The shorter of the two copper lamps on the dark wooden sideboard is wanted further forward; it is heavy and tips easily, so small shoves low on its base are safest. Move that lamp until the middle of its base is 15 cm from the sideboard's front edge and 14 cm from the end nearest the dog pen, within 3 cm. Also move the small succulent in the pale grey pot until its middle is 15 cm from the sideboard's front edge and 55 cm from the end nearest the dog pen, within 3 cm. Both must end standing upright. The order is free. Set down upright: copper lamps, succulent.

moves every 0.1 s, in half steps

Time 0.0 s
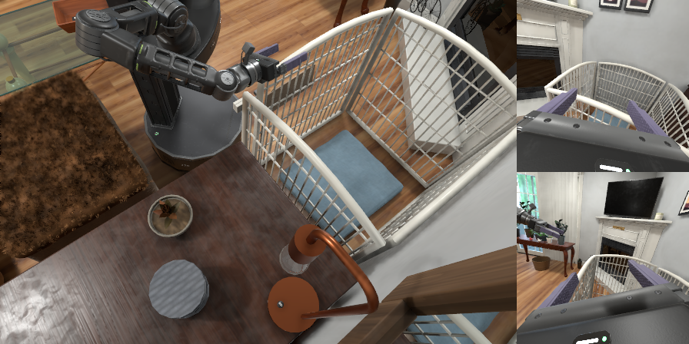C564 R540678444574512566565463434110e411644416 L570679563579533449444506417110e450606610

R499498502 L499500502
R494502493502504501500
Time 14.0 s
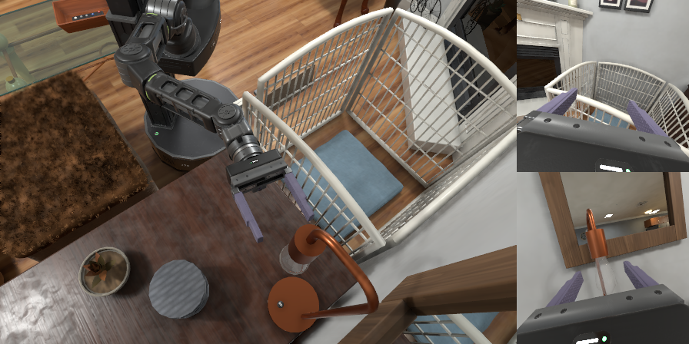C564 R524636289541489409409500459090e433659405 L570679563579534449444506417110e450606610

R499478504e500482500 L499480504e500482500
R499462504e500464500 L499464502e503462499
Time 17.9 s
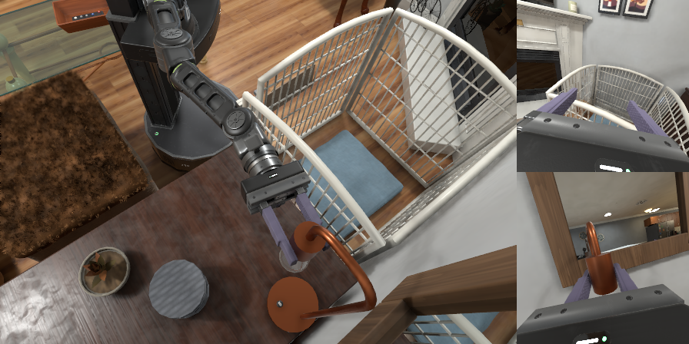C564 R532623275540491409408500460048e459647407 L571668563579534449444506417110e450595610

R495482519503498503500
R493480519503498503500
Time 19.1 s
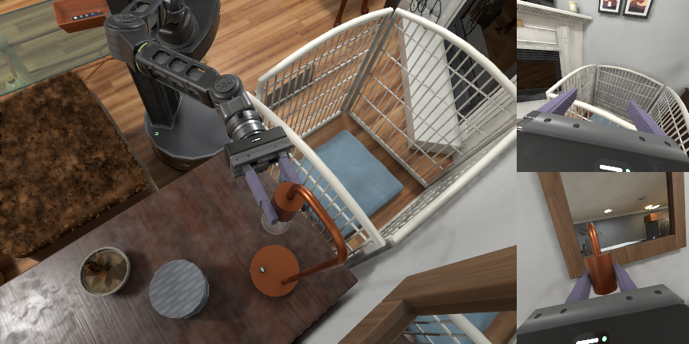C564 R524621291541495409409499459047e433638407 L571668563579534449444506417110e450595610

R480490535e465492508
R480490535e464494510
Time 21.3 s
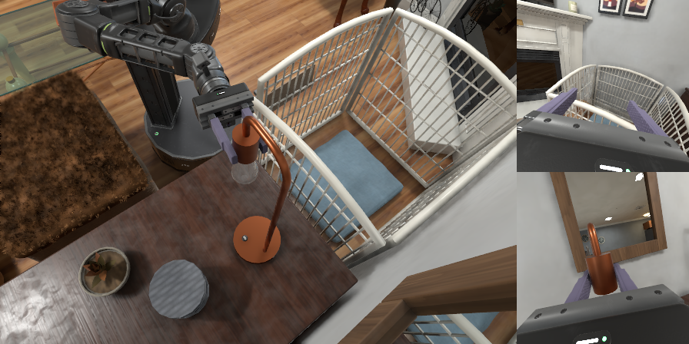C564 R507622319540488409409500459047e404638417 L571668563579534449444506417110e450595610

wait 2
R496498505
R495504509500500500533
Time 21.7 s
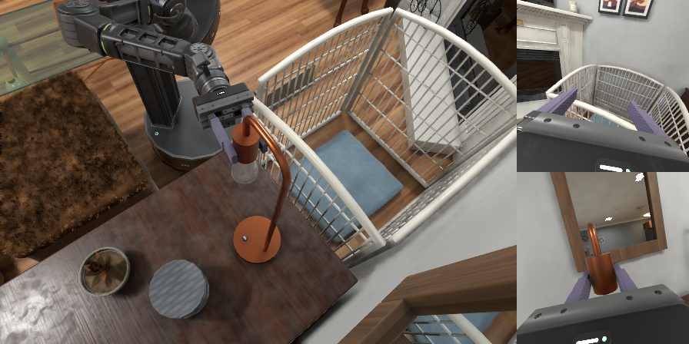C564 R507622319540488409409500459047e403638417 L571668563579534449444506417110e450595610

hold
R497504503
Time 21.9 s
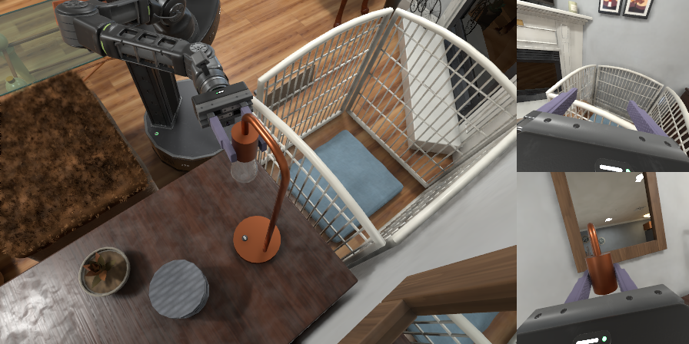C564 R507622320540487409409500459052e403639417 L571668563579533449444506417110e450595610

hold
hold
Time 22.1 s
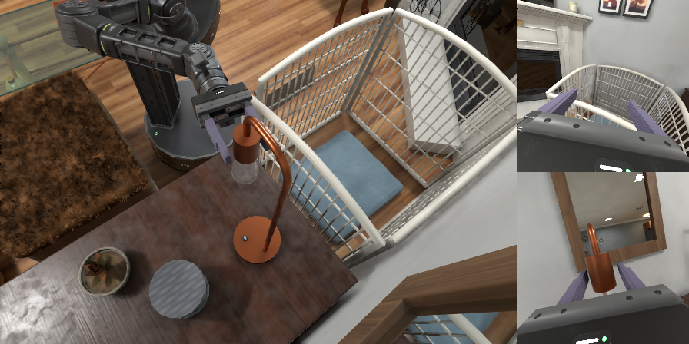C564 R507623320540487409409500459069e403639417 L570668563579534449444506417110e450595610

hold
hold
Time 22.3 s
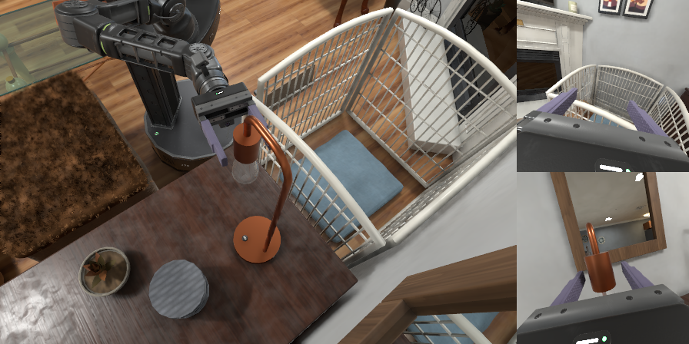C564 R507623320540488409409500459080e403639417 L570668563579534449444506417110e450595610

hold
R498498506500500500530
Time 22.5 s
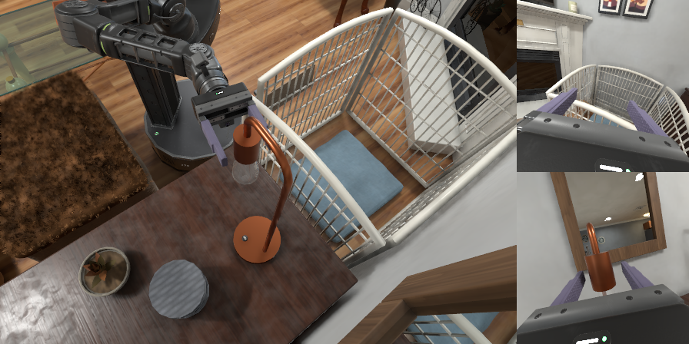C564 R507623320540488409409500459080e403639417 L570668563579534449444506417110e450595610

R492502521
R484504537502500501500
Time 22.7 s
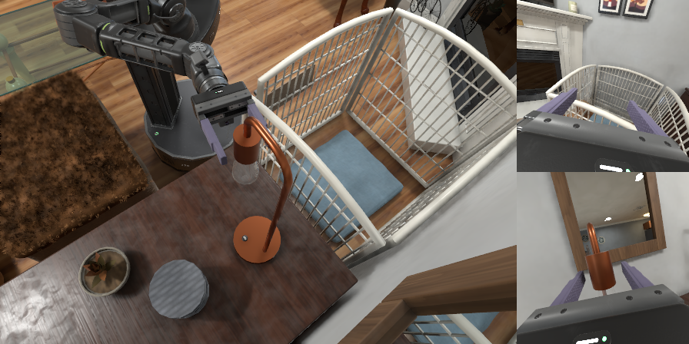C564 R506624321541488409409500459083e402639418 L571668563579534449444506417110e450595610

R474506556
R468512571504500501500
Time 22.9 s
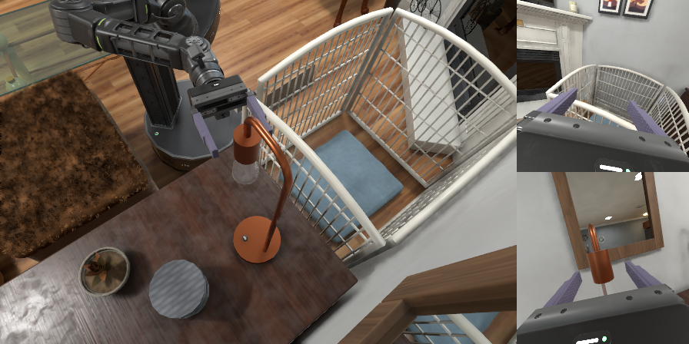C564 R504624325541489409409500459096e398638420 L571668563579534449444506417110e450595610

R468526571507500503500
R473546565513500505500
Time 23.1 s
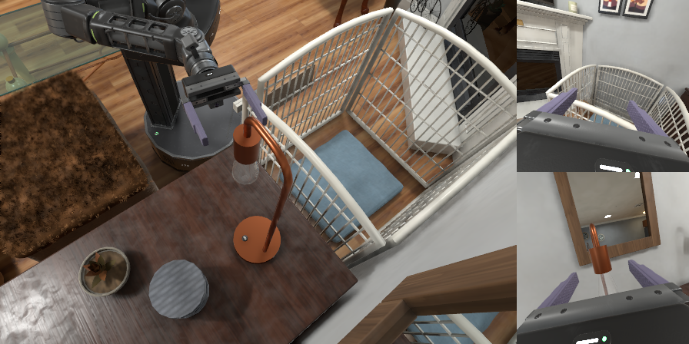C564 R500627335541492409409500459110e392638425 L570668563579533449444506417110e450595610

R483578543519500507500
R492602521522502511500
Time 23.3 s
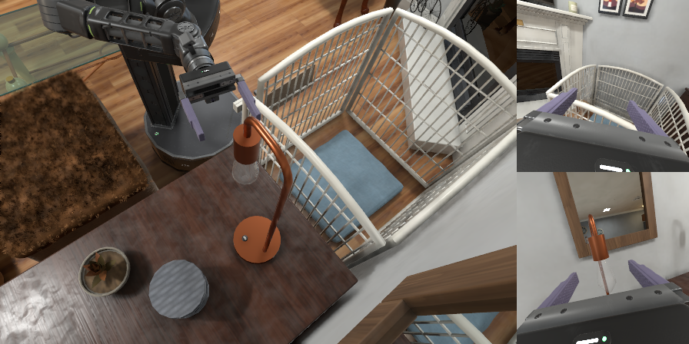C564 R498635340541499409409501459110e389638428 L570668563579533449444506417110e450595610

R497612507525500512500
R500614506525500512500
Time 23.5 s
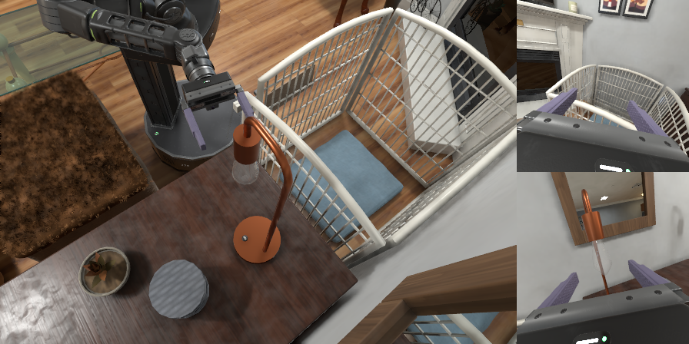C564 R497645341541506409409500459110e389638428 L570668563579533449444506417110e450595610

R500612506525500512500
R501612503526500510500
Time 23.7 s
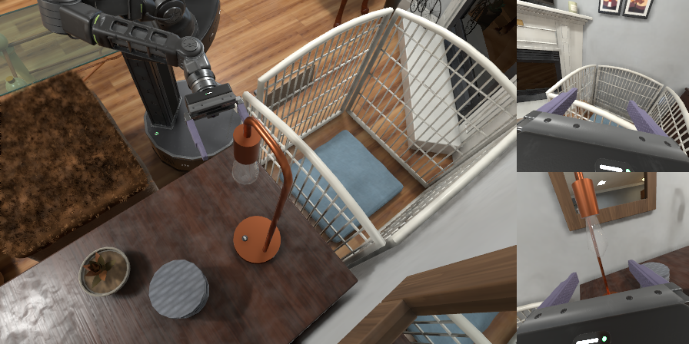C564 R497660342540519410409500459110e390638427 L570668563579533449444506417110e450595610

R504612495526500510500
R510610485525500512500
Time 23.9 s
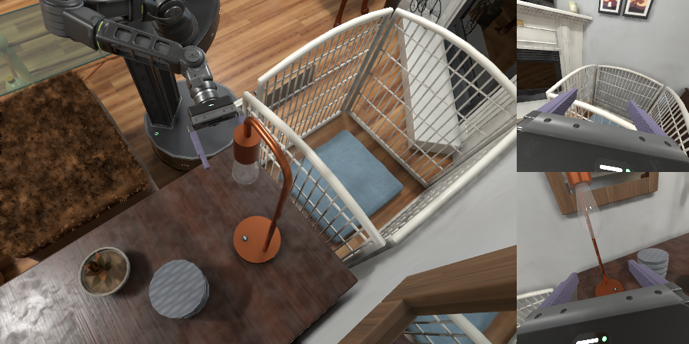C564 R498673341539529413409501459110e392639425 L570668563579533449444506417110e450595610

R516606474525500512500e537510465
R523598464524500511500e546518460
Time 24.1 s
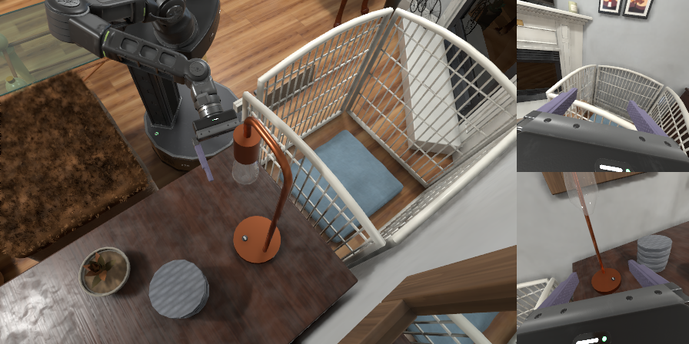C564 R500685338537539416409500460110e396640421 L570668563579533449444506417110e450595610

R529590453522500509500
R532582444521500508500
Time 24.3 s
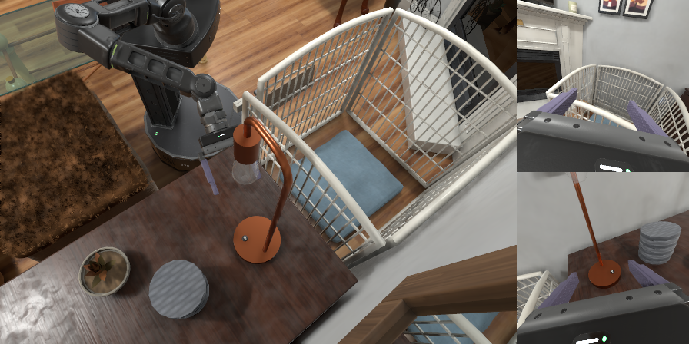C564 R503696333536547419408500460110e402643416 L570668563579534449444506417110e450595610

R537574439521500508500
R538570435519500507500
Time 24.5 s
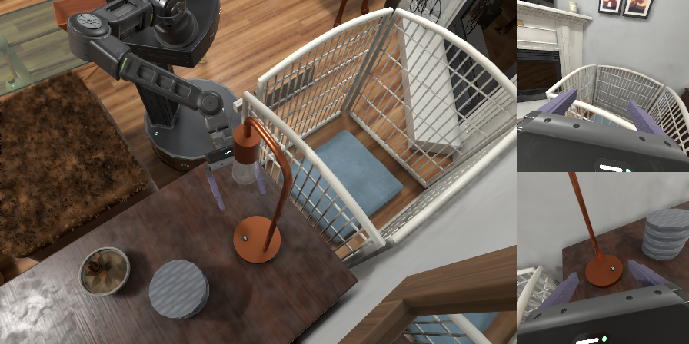C564 R507705326534554423408500460110e409645411 L570668563579533449444506417110e450595610

R536560441514500508500
R530550450512498507500
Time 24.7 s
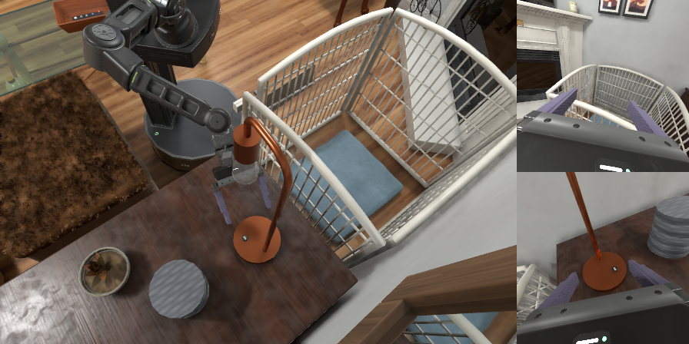C564 R511712319532559426408500460110e417649407 L571668563579534449444506417110e450595610

R523536464509498504500
R514522475506500502500
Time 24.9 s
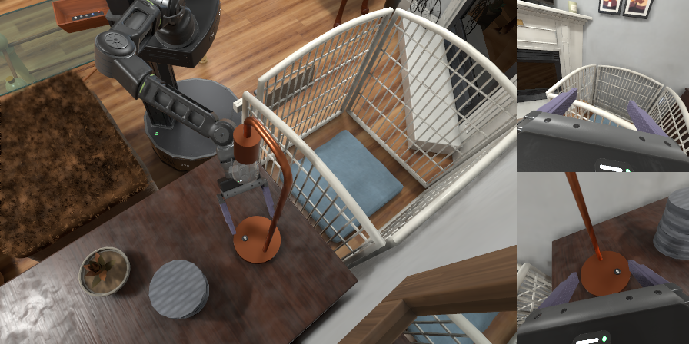C564 R513716315532562429409500459110e422652405 L571668563579534449444506417110e450595610

R506510490
hold
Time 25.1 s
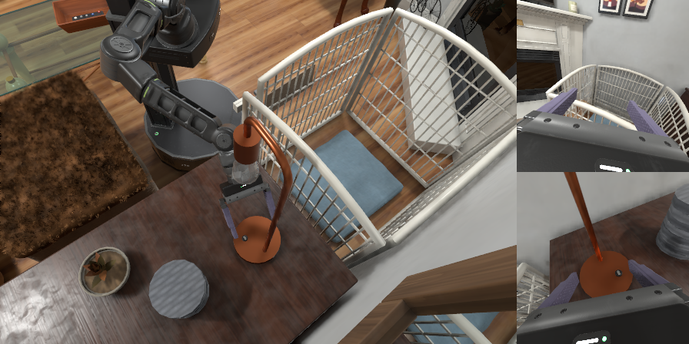C564 R515718312531564430409500459110e424654405 L571668563579534449444506417110e450595610

hold
R499496502
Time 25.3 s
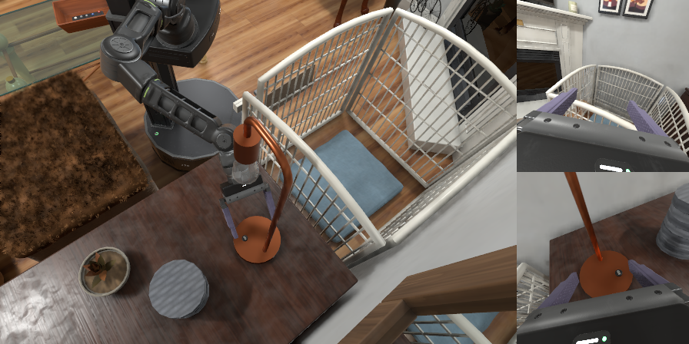C564 R515718313531564430409500459110e424654405 L571668563579534449444506417110e450595610

R500498500
R504500489
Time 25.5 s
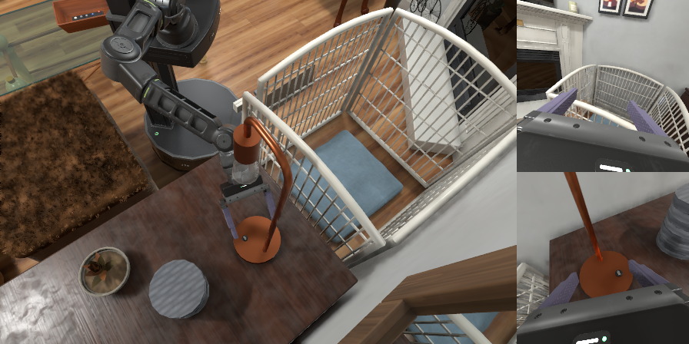C564 R515719312531564430409500459110e425654405 L571668563579534449444506417110e450595610

R509502476
R517504462
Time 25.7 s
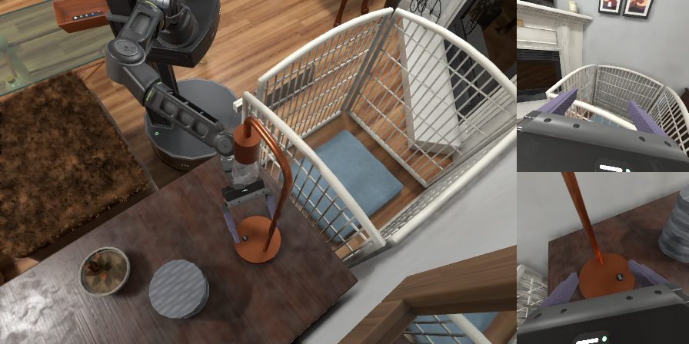C564 R516719308531564430409500459110e427655404 L571668563579534449444506417110e450595610

R521506452500500500500
R520508448
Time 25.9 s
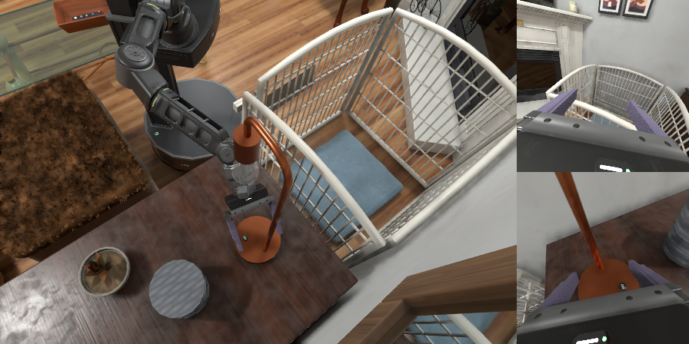C564 R519720303531564430409500459110e432658403 L571668563579534449444506417110e450595610

R521506446
R521506450
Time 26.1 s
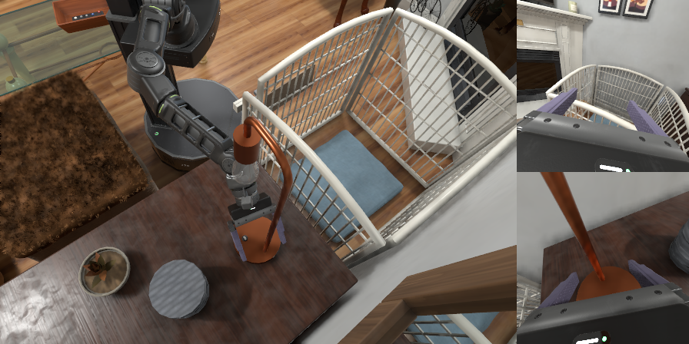C564 R521722296531565430409500459110e439662402 L571668563579534449444506417110e450595610

R519506458500500500500
R512512470
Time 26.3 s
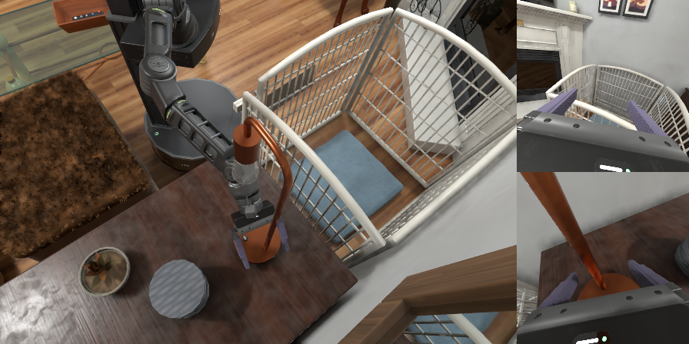C564 R523723292531565431409500459110e446666402 L571668563579534449444506417110e450595610

R507518483
R500520494
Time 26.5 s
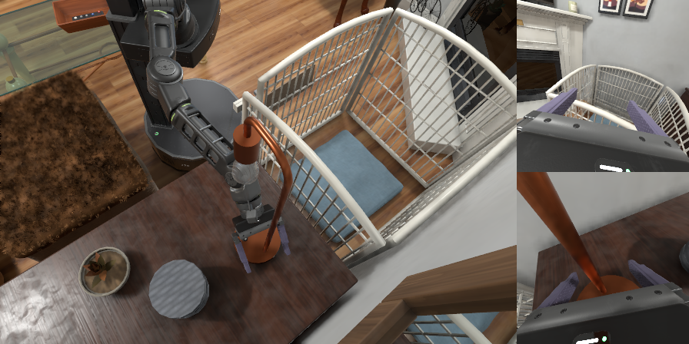C564 R524726291531565431409500459110e449668403 L571668563579534449444506417110e450595610

R500518500
R496514505
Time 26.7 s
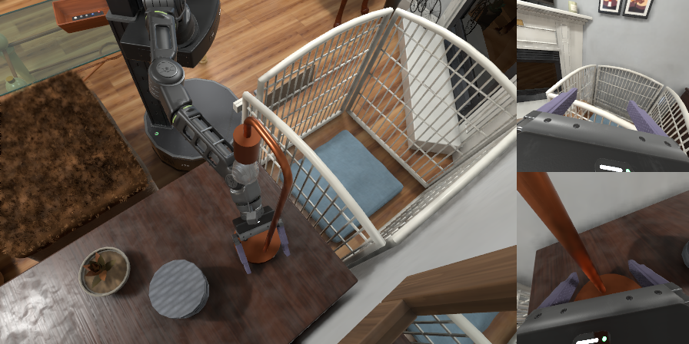C564 R524727290531565430409500459110e450670403 L571668563579534449444506417110e450595610

R493512512
R486506520
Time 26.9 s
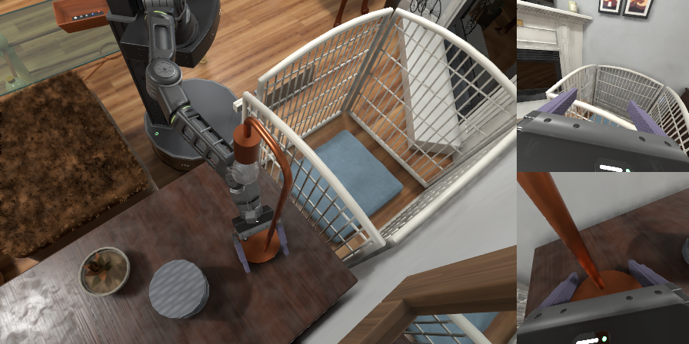C564 R523729292531565430409500459110e449670403 L571668563579534449444506417110e450595610

R484500530
R480498535
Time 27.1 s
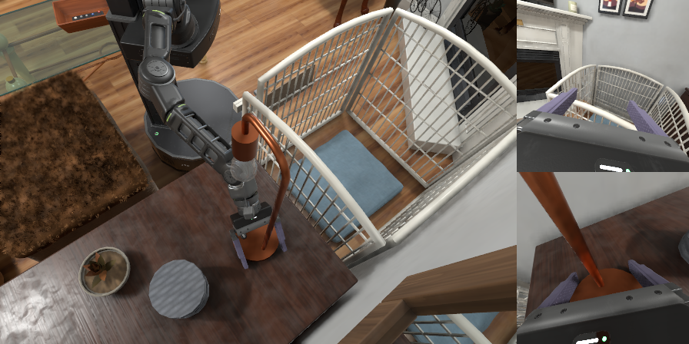C564 R522729295531564430409500459110e444669402 L571668563579534449444506417110e450595610

R478500539e457474496
R479500537502500501500
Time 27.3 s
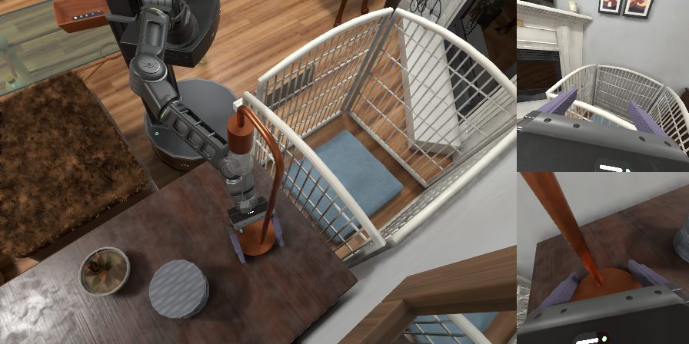C564 R520729299531564430409500460110e439666402 L571668563579533449444506417110e450595610

R482500536
R482502536
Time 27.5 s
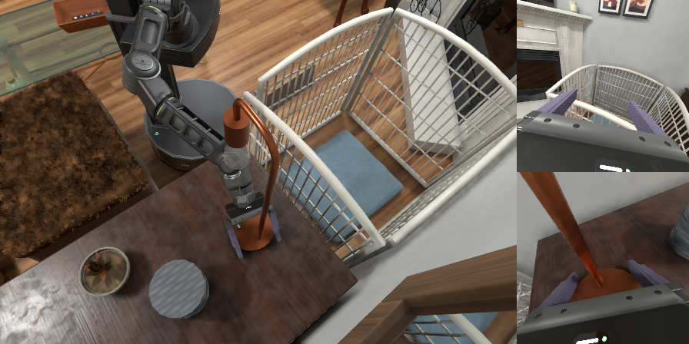C564 R518729301531564430409500460110e435664402 L571668563579534449444506417110e450595610

R481502538502502501500
R479502537
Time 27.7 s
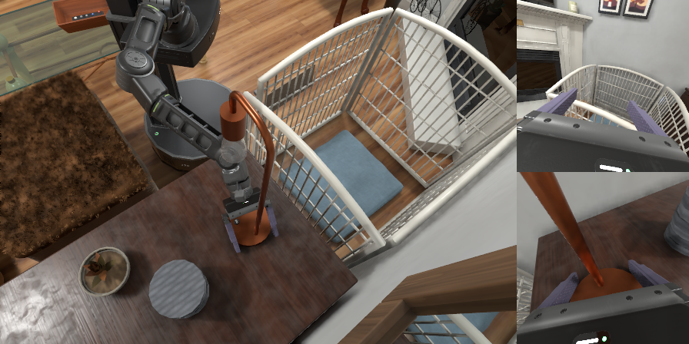C564 R516729306530564430408500460110e431662403 L571668563579534449444506417110e450595610

R480502535
R479502537504500501500
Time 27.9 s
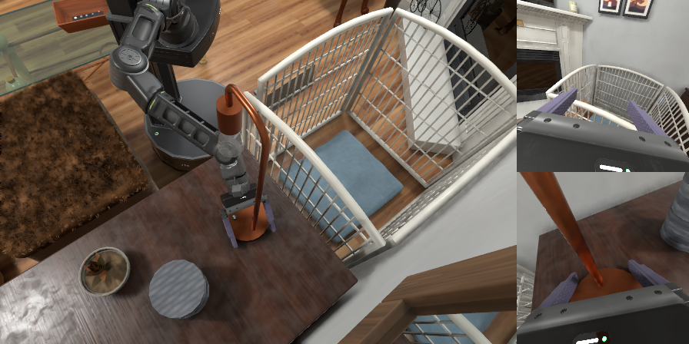C564 R514729308530564430408500460110e428661403 L571668563579534449444506417110e450595610

R481502538
R482502536
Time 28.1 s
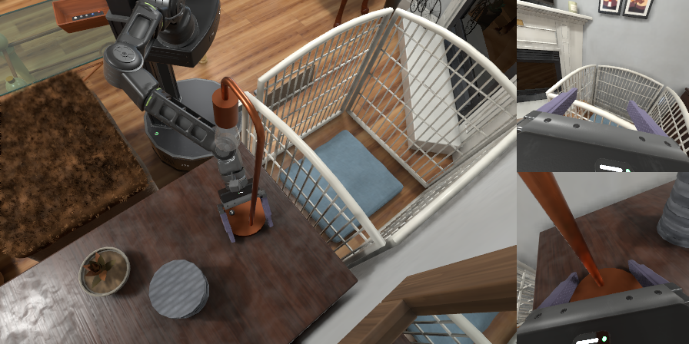C564 R513729312530565430408500460110e424659404 L571668563579534449444506417110e450595610

R482502536
R479502537
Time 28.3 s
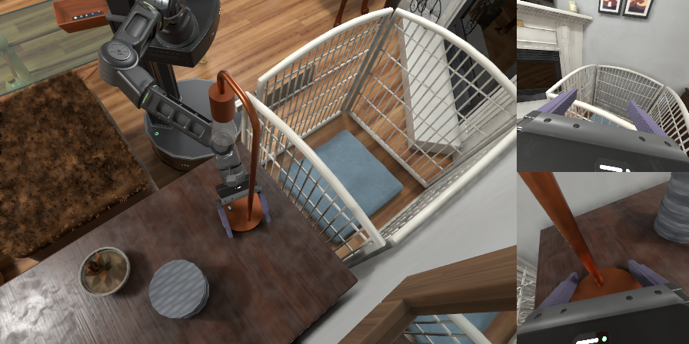C564 R510729317530565430408500460110e421658405 L571668563579534449444506417110e450595610

R479504537
R480504535
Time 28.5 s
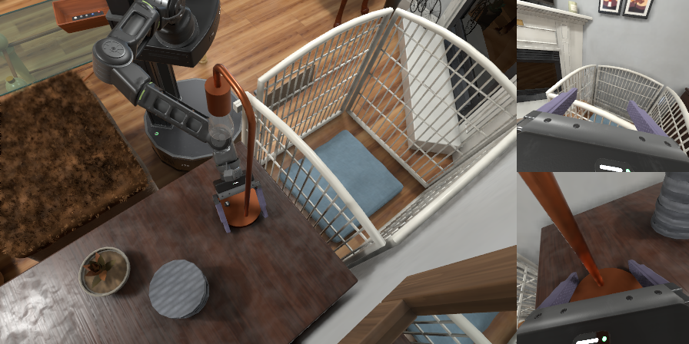C564 R508729320530565430408500460110e418657406 L571668563579534449444506417110e450595610

R482504536504502501500
R482504536e479486509
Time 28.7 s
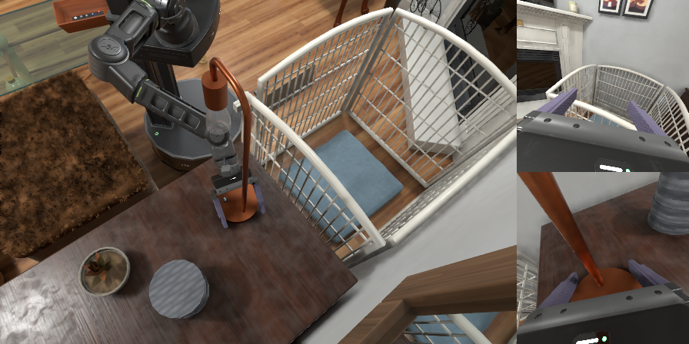C564 R506729324530566431408500461110e416656407 L571668563579534449444506417110e450595610

R482504536e481482510
R481504533e479492509
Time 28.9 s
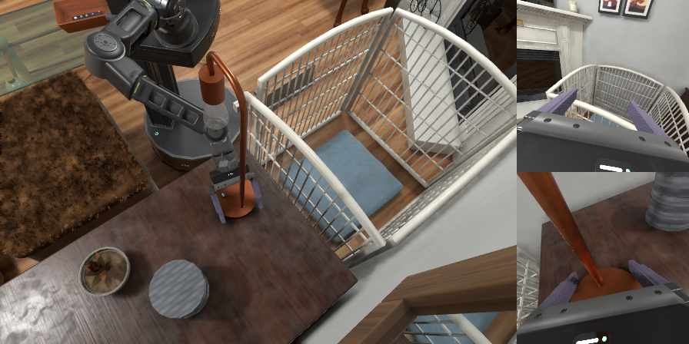C564 R505729327530566431408500461110e413654408 L571668563579534449444506417110e450595610

R485504528e482494508
R492504516
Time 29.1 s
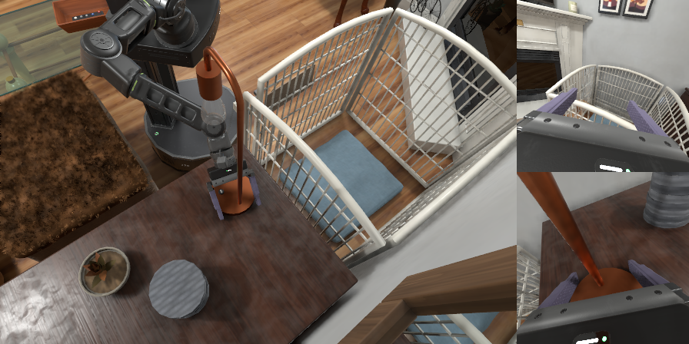C564 R503729329530566431408500461110e411654408 L570668563579534449444506417110e450595610

hold
hold
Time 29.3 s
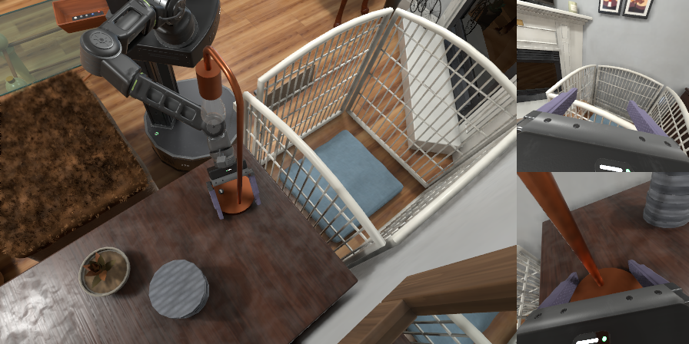C564 R503729329530566431408500461110e411653409 L570668563579534449444506417110e450595610

R495488507
R493470512
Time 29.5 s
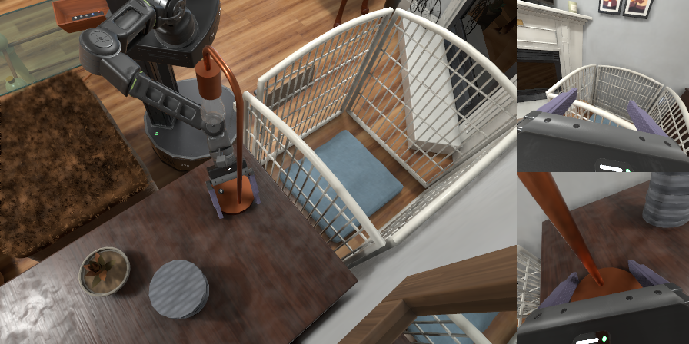C564 R503728330529566431408500461110e411653409 L571668563579534449444506417110e450595610

R492450521
R488448532502500501500
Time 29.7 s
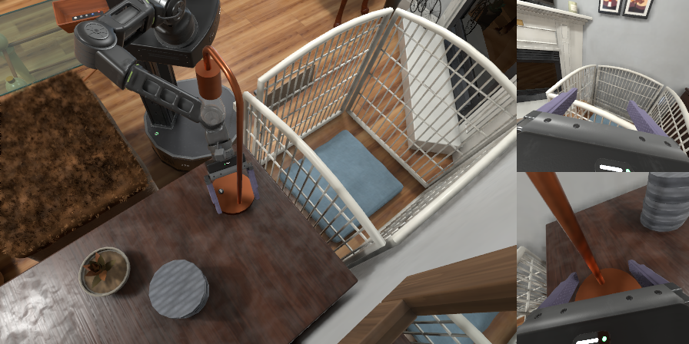C564 R502722333529566431408500461110e409649410 L570668563579533449444506417110e450595610

R477462553
R469476574502500501500
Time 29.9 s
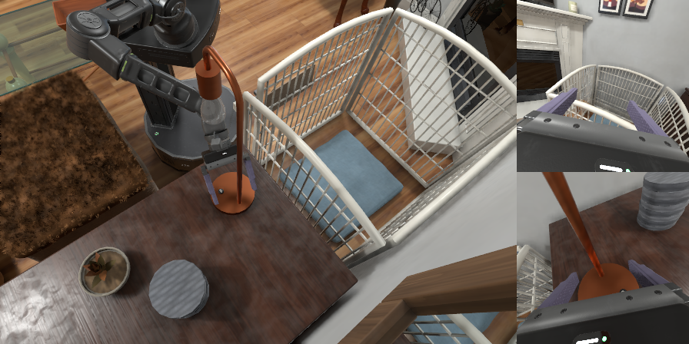C564 R499719340529567432408500461110e406644413 L571668563579534449444506417110e450595610

R465480585504500501500
R463482591504500501500
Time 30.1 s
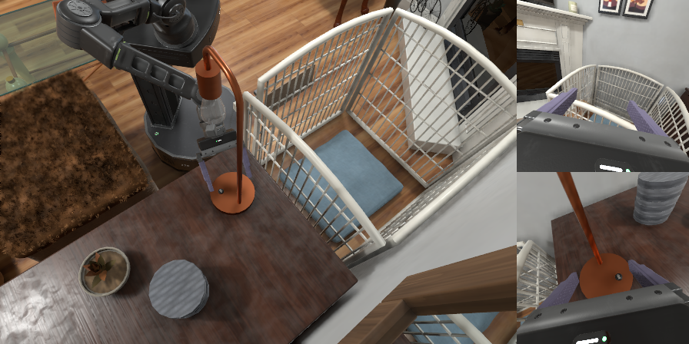C564 R495716349529568433408500461110e402640417 L570668563579533449444506417110e450595610

R462484592504500501500
R463484589504500501500
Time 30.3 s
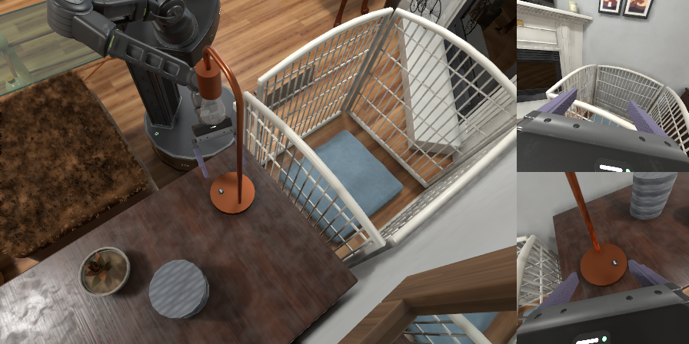C564 R491715359529569433408501461110e397636422 L570668563579533449444506417110e450595610

R467486579504500501500
R471488568504500501500e470484538
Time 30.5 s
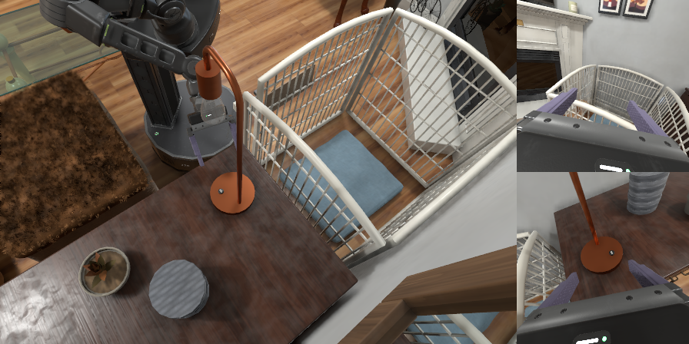C564 R487713368528570434408501461110e393633427 L570668563579533449444506417110e450595610

R480490550e477492527
R487494534502500501500e484496519
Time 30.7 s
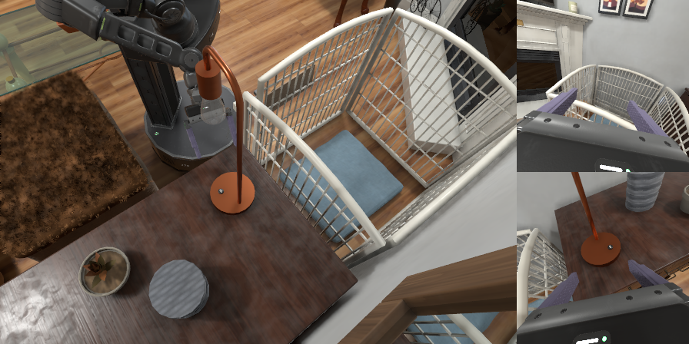C564 R485712373528570435408501461110e390632431 L570668563579533449444506417110e450595610

R493498517
hold
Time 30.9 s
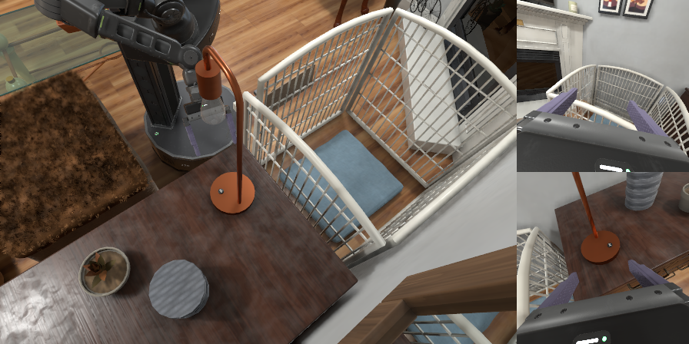C564 R484712374528571435408501461110e389632432 L570668563579533449444506417110e450595610

hold
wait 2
R499498502
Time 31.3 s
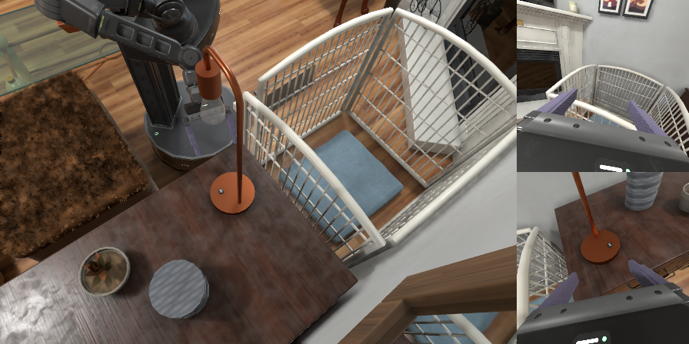C564 R484712374528571435408501461110e389632432 L570668563579533449444506417110e450595610

hold
hold
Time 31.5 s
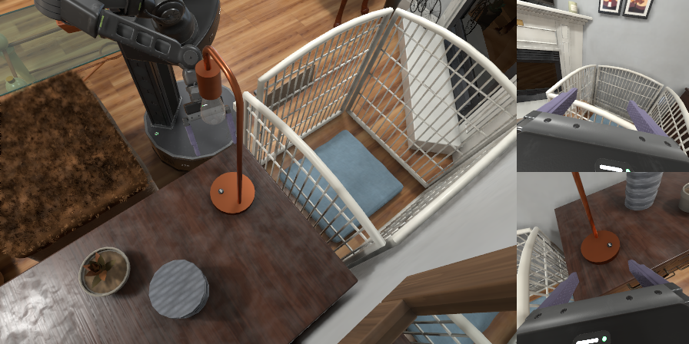C564 R484712374528571435408501461110e389631432 L570668563579533449444506417110e450595610

hold
hold
